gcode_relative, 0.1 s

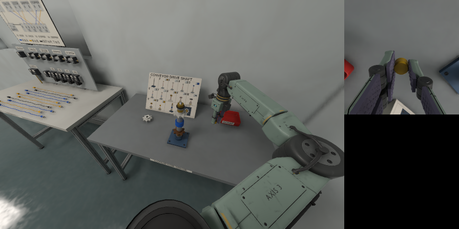R 714 -295 144, 0 0 -100, -44 90 0, 19. Base. Camera 240 -6 604, 76 -5 -64, -7 -100 0

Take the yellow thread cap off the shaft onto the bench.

G91 G1 X0.0 Y-10.2 Z-20.7 A0.2 B0.1 C-3.8 S9.4
